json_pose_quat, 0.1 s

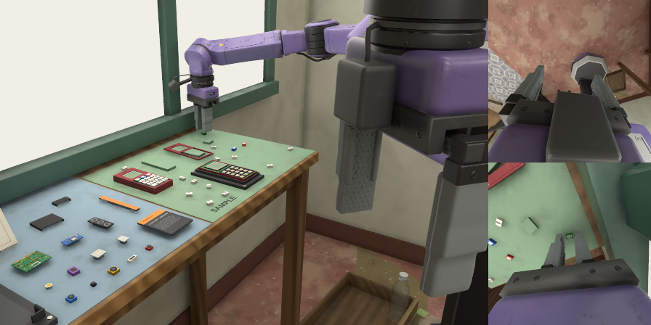R 374 -681 26, 0 0 -100, 39 -92 0, 23. L 462 362 275, 0 0 -100, 0 -100 0, 94. Base. Camera 640 590 432, -27 -89 -37, -96 29 1
{"right": {"position": [0.374, -0.681, 0.026], "rotation": [0.000, -0.980, -0.200, 0.002], "gripper": 0.023}, "left": {"position": [0.462, 0.362, 0.275], "rotation": [0.000, -1.000, 0.000, 0.000], "gripper": 0.094}, "base": [0.000, 0.000, 0.000]}

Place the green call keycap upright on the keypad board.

{"right": {"position": [0.374, -0.682, 0.018], "rotation": [0.000, -0.979, -0.205, 0.002]}}
